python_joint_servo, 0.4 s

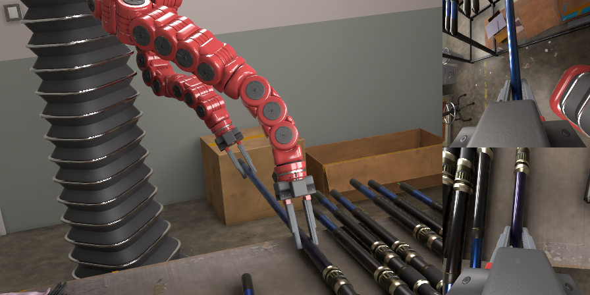R joints 40 21 -16 -4 -47 -13 77, 655 -356 21, 25 -31 -92, -82 -57 -3, 25. L joints -30 -11 -3 30 -10 -18 -33, 380 43 15, 53 -18 -83, -76 -52 -38, 22. Torso joints 781. Camera 927 -1351 575, -39 87 -30, 92 38 -10
right.servo_j([0.699, 0.367, -0.285, -0.073, -0.820, -0.235, 1.349])
right.gripper.move(0.025)
left.servo_j([-0.518, -0.184, -0.052, 0.529, -0.181, -0.322, -0.569])
left.gripper.move(0.022)
torso.move(0.781)

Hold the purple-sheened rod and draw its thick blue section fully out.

right.servo_j([0.697, 0.368, -0.285, -0.073, -0.816, -0.235, 1.346])
right.gripper.move(0.050)
left.servo_j([-0.531, -0.183, -0.061, 0.529, -0.204, -0.327, -0.568])
left.gripper.move(0.058)
